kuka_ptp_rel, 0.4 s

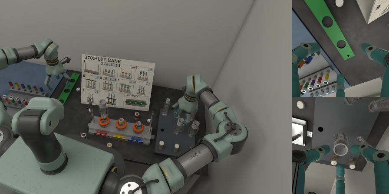R joints 104 46 -107 87 -111 100 -77, 547 -310 179, -1 1 -100, -10 -100 -1, 45, tips 0 -31 146, 27 15 146, -26 15 146. L joints 103 56 -111 86 -111 96 -80, 526 401 148, 0 0 -100, 19 -98 0, 87, tips 0 52 146, 45 -26 146, -45 -26 146. Torso joints 343. Base. Camera -136 -253 1008, 66 14 -74, 32 -94 10

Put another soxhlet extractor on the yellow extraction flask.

R: PTP_REL {A1 -2.02, A2 0.13, A3 0.15, A4 0.09, A5 -0.46, A6 -1.90, A7 0.97}
L: PTP_REL {A1 -0.02, A2 -0.03, A3 0.00, A4 -0.06, A5 0.01, A6 0.00, A7 -0.03}
L: GRIP(88.0)
